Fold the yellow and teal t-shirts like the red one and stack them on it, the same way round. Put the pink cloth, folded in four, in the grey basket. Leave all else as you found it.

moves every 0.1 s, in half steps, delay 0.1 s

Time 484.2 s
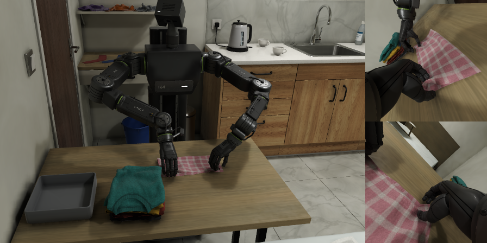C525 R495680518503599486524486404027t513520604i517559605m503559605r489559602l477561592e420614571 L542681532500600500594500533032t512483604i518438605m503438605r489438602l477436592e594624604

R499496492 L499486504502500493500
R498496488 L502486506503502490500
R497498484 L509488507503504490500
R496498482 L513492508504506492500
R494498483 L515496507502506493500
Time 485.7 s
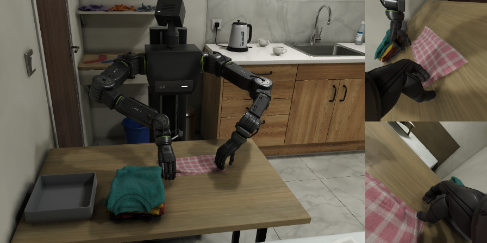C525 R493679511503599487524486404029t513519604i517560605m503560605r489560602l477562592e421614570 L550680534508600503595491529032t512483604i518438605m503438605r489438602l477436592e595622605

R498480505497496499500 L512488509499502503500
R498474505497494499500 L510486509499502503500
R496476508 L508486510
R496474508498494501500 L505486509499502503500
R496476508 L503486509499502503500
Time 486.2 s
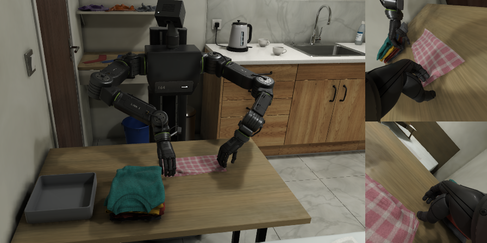C525 R493675512504599485527485405029t513519604i517560605m503560605r489560602l477562592e419610570 L552679535506600502596493528032t512483604i518438605m503438605r489438602l477436592e598621606

R496478506500494500500 L503486508499500504500
R494480508500494500500 L501488508499500504500t500501500m500499500
R494480508 L499488509499500504500
R494480508499494498500 L499490509
R493480509 L498488507499502503500
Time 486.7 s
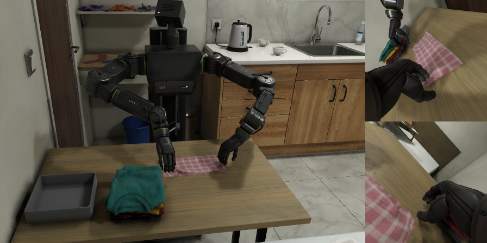C525 R492671513505599485531484406029t513519604i517560605m503560605r489560602l477562592e417608571 L552676536504600501596496528033t512484604i518438605m503437605r489438602l477436592e599621608

R493482509500494500500 L498490507499500503500i500499500r500499500
R491482510500494500500 L498488507498500505500
R491482512498494501500 L499490509
R491482512498494501500 L497490510499502504500
R491482512498494501500 L496490508499502504500l500499500
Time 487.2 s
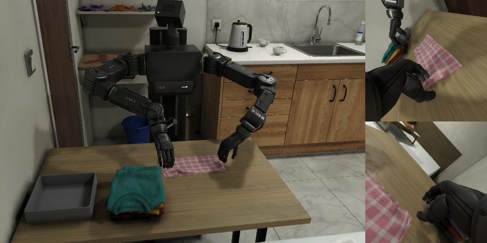C525 R491668515505599485534484407029t513519604i517560605m503560605r489560602l477562592e414606572 L552674537501600500596499527034t512484604i518437605m503437605r489437602l477436592e601621609

R489482512500494500500 L496490508
R489482512 L496490508499500503500
R488482513499494498500 L494490508499500503500
R486484513 L494490508499500504500t500501500
R486484515499494498500 L494490508499500504500
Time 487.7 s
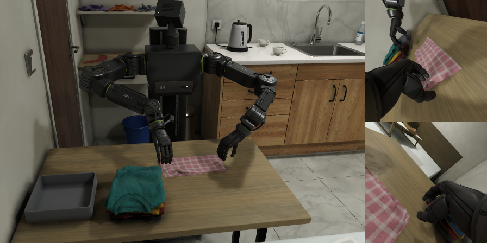C525 R489665517506599485538483409029t513519604i517560605m503560605r489560602l477562592e410604574 L551673539499600500596501527034t512484604i518437605m503437605r489437602l477435592e602621610

R486484515500494500500 L494490508499500504500
R486484515500494500500 L493490509
R486486515500494500500 L491490510497502503500i500499500m500499500
R484486516 L490492508497502503500
R484486516500494500500 L490492508
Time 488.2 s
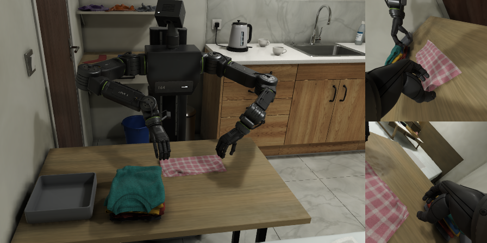C525 R487662519507599484541483410029t513519604i517560605m503560605r489560602l477562592e406603576 L550671540497600499596504526035t512485604i518437605m503437605r489437602l477435592e603620612

R484486516 L490492508499500504500
R484488516500494500500 L490492508
R486490513 L490494508499500504500
R488492513 L491494505
R491494510500498500500 L493496505
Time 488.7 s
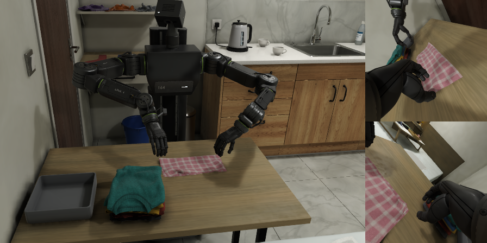C525 R484660522508599485544483412029t513519604i517560605m503560605r489560602l477562592e402602578 L548670541494600498596506526036t512485604i518436605m503436605r489437602l477435592e603621612

L495496504
hold
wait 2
R495498504500498500500 L499500503
R491496503500494500500m500501500e495492504 L496502501
R482494504500490500500e486490509 L494506500500502500500i500501500m500501500
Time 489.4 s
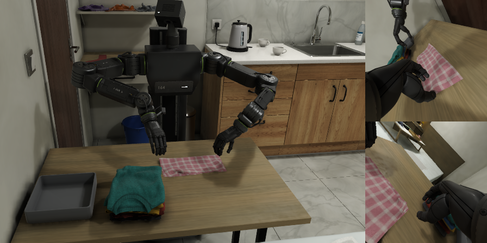C525 R483659523508599485545483412029t513519604i517560605m503560605r489560602l477562592e401602579 L547670541494600498596507526036t512485604i518436605m503436605r489437602l477435592e603621613

R475490507500484500500t500499500i500501500r500501500l500501500e476486517 L493508498t500499500i500502500r500501500l500501500
R463486509500478500500 L491514499t501495500
R453484510501472502500t500498500i500502500m500501500r500502500l500502500 L489516498499504498500t500498500m500502500r500502500
R444482511501468502500i500501500 L486518496t501496500i500501500m500501500l500501500
R439482513501464502500t500498500i500501500m500502500 L486520496499506498500t501491498i500505499m500503499r500502500l500502500
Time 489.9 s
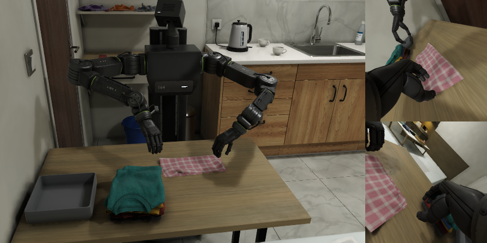C525 R478657524509599486554483418030t513518604i518561605m503561605r489561602l476563592e395599583 L546672541494600498597507525031t513482604i518438605m503438605r489438602l477436592e602622612

R436482512502462499500i500501500 L489520498t500499500i499500500m501500500
R436484512502460499500r500501500l500501500 L491520499501504497500t500495499i500503500m500502500l500502500
R438486511500460500500i500501500m500501500 L491518499501504497500t499504501i500500501m500501501l500501500
R440488510501460502500t500499500i500501500m500501500r500501500l500502500 L494516500t500499500m500500501r500501500
R441490512501460502500i500501500r500501500 L496512499t500504501m500501500
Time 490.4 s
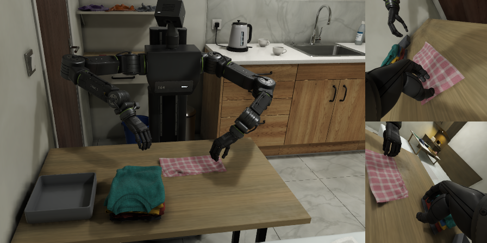C525 R465655526511599490573485434034t513516604i518562605m503563605r489563602l476564592e386597591 L544676540495600499597505522024t513477604i518441605m503440605r489440602l477438592e600624609

R441492512501460502500t500498500i500502500m500501500r500501500 L496510501t500501500l500501500
R443492513501458502500i500501500 L496510501t500502501
R445492513500458500500i500501500m500501500r500501500l500501500 L496510501t500501500m500501500
R450494513500460500500 L498510501
R453496512500464500500t500499500i500501500m500502500r500502500l500502500 L499512503
